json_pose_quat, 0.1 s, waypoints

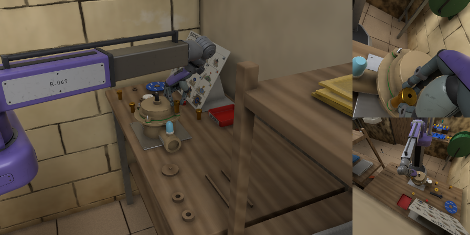R 688 85 150, 1 -3 -100, -79 61 -2, 19, tips 15 30 122, 24 64 123, 6 64 123, -8 28 64, -17 31 57. Base. Camera 89 -831 694, 48 73 -49, 83 -56 -4
{"arm": {"position": [0.688, 0.085, 0.150], "rotation": [0.004, 0.443, -0.897, 0.015], "gripper": 0.019, "thumb": [0.015, 0.030, 0.122], "index": [0.024, 0.064, 0.123], "middle": [0.006, 0.064, 0.123], "ring": [-0.008, 0.028, 0.064], "little": [-0.017, 0.031, 0.057]}, "base": [0.000, 0.000, 0.000]}

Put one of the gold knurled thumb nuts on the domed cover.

{"arm": {"position": [0.689, 0.084, 0.151], "rotation": [0.005, 0.157, -0.987, 0.019], "gripper": 0.005, "thumb": [0.016, 0.046, 0.116], "index": [0.022, 0.054, 0.121], "middle": [0.006, 0.055, 0.119], "ring": [-0.008, 0.028, 0.063], "little": [-0.016, 0.031, 0.058]}}
